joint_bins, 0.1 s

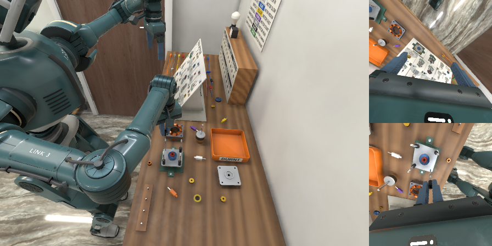R joints 89 17 -87 95 -91 92 139, 434 -7 158, 0 1 -100, -87 -50 -1, 10. L joints 110 67 -77 114 -69 114 -97, 360 300 327, 1 0 -100, -50 87 -1, 110. Torso joints 430. Base. Camera 488 -463 687, 3 69 -72, 100 3 7

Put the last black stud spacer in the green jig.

126 128 127 128 126 126 127 1 128 128 128 128 128 128 128 255 128 128 128 128
